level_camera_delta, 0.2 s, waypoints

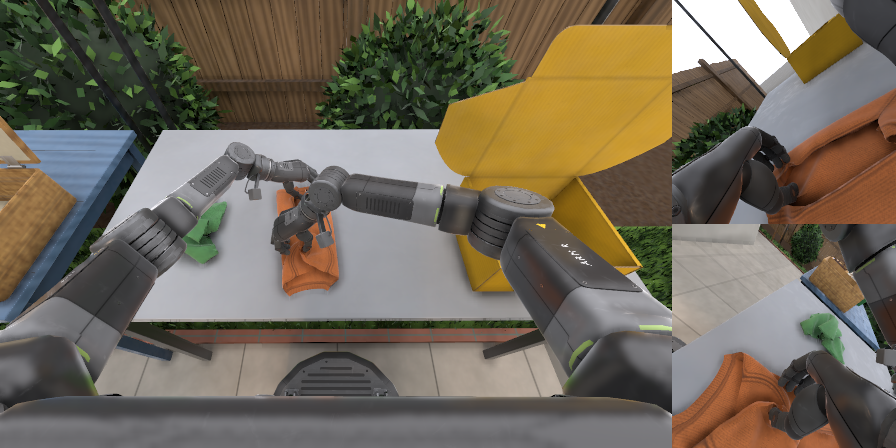R -101 591 330, 6 100 0, -100 6 -7, 32, tips 15 24 124, 21 70 125, 4 70 125, -13 70 122, -27 72 109. L -83 604 525, 30 95 9, -91 31 -26, 29, tips 15 -25 124, 21 -69 125, 4 -69 125, -12 -70 122, -28 -72 109. Base. Head 0 54. Camera 630, 0 82 57, 100 0 0

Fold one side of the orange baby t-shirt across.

R486500500500500505501t500500500i500501500m500501500r500500500l500500500 L492500498499500504501t500501500i500500500m500500500r500500500l500501500 B500500500 E500499
